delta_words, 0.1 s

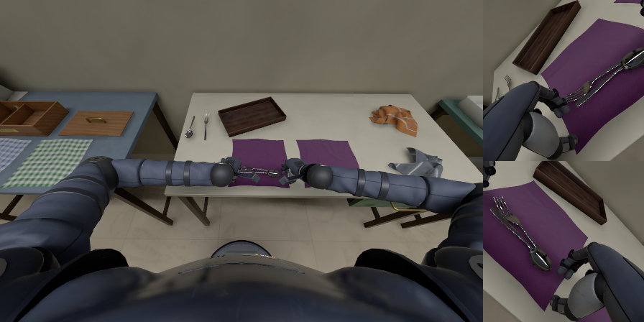R 197 616 317, 0 100 0, -17 0 98, 33, tips 15 23 124, 24 71 125, 6 71 126, -10 40 66, -21 39 60. L -26 616 323, 1 100 0, -16 0 -99, 34, tips 15 -22 124, 24 -71 125, 7 -71 126, -10 -40 66, -21 -39 59. Base. Head 0 57. Camera 1523, 0 84 54, 100 0 0

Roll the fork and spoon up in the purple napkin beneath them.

R left 1 down 20 cw 3 close 14t501507499i500497500m500496499r500500499l501500500 L left 4 down 19 away 1 ccw 2 close 14t500492499i500503499m500504499r500500500l500500500 B500500500
